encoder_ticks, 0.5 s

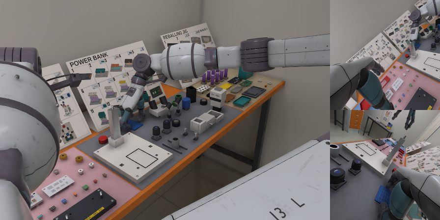R joints 102 14 -80 41 112 -70 -79, 903 -15 4, 0 0 -100, -9 100 0, 29, tips 24 24 136, 25 92 136, 9 55 82. L joints 98 75 -65 107 79 -60 12, 726 419 224, 0 0 -100, -94 34 0, 119, tips 22 14 152, 30 -130 154, 6 -130 154. Torso joints 406. Base. Camera 129 645 608, 59 -66 -47, -75 -66 -2
3209,2207,1134,2513,3317,1257,1153,29,24,24,136,25,92,136,9,55,82,3168,2906,1311,3262,2948,1368,2183,119,22,14,152,30,-130,154,6,-130,154,406,0,0,2048

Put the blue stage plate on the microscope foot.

3225,2219,1118,2535,3332,1258,1168,14,24,30,135,25,87,135,9,56,79,3167,2906,1311,3262,2948,1369,2183,119,22,14,152,30,-130,154,6,-130,154,406,0,0,2048
